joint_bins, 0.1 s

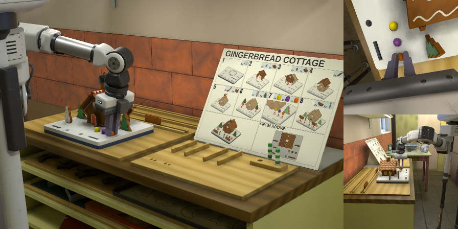R joints -54 109 90 132 81 90 -157, 595 -31 898, 5 23 -97, 98 -18 0, 13. Torso joints 587. Base. Camera -602 -1051 1360, 80 54 -26, 55 -83 -2

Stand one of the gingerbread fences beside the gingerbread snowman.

128 128 128 128 128 128 128 53 128 128 128 128
